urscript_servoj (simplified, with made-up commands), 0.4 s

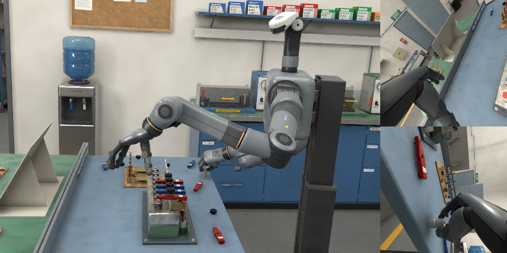R joints -39 13 -33 117 -70 -41 31, 375 -201 39, 36 -57 -74, 92 33 20, 8, tips 16 27 124, 25 60 125, 6 44 74, -13 40 66. L joints 2 66 16 101 67 -72 -14, 541 540 269, 5 16 -99, -96 26 -1, 96, tips 17 13 122, 29 -106 123, 6 -107 125, -18 -107 121. Torso joints 767. Base. Camera 222 1826 719, 11 -97 -23, -99 -13 5
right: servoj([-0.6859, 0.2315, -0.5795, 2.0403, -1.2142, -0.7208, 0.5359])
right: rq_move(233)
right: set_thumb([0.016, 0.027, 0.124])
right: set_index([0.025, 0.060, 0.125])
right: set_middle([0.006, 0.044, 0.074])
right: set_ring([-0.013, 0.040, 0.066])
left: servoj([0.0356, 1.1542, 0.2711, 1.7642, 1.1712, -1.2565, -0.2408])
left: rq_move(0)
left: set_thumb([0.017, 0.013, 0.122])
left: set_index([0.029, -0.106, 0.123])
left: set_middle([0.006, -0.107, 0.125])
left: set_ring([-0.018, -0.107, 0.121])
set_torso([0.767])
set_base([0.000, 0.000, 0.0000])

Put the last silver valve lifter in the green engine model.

right: servoj([-0.6983, 0.2281, -0.5971, 2.1152, -1.1679, -0.7546, 0.4500])
right: rq_move(255)
right: set_thumb([0.018, 0.039, 0.121])
right: set_index([0.024, 0.051, 0.122])
right: set_middle([0.006, 0.044, 0.069])
right: set_ring([-0.013, 0.040, 0.062])
set_base([0.000, 0.000, -0.0002])
